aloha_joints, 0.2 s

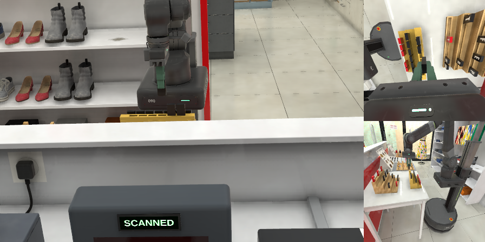R joints -11 26 94 0 60 -79, 499 21 215, 1 0 -100, 100 1 1, 11. Torso joints 475. Base. Camera 2020 252 751, -91 -10 -40, -9 99 -5
[-0.195, 0.461, 1.635, 0.004, 1.040, -1.386, 0.10, 0.475, 0.000, 0.000, 0.000]

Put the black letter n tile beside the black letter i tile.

[-0.187, 0.479, 1.701, 0.003, 0.964, -1.396, 0.06, 0.475, 0.000, 0.000, 0.000]
